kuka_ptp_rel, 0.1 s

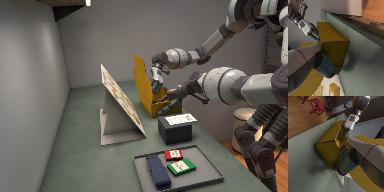R joints 53 46 -39 110 74 -49 -81, 691 -123 46, 62 16 -76, -22 98 3, 15, tips 22 43 151, 29 80 153, 5 77 153. L joints 72 54 -80 124 1 -45 -2, 650 114 32, 77 22 -59, -22 97 8, 10, tips 21 -43 153, 30 -73 154, 6 -73 154. Torso joints 440. Base. Camera 751 1185 489, -2 -95 -32, -100 5 -8

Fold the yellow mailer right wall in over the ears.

R: PTP_REL {A1 -0.58, A2 0.11, A3 0.55, A4 -0.40, A5 2.18, A6 1.00, A7 -1.13}
R: GRIP(0.0)
R: SET_thumb({thumb_x -0.2, thumb_y 1.4, thumb_z -0.6})
R: SET_index({index_x 0.1, index_y -1.2, index_z 0.0})
R: SET_middle({middle_x 0.2, middle_y -1.9, middle_z -0.6})
L: GRIP(0.0)
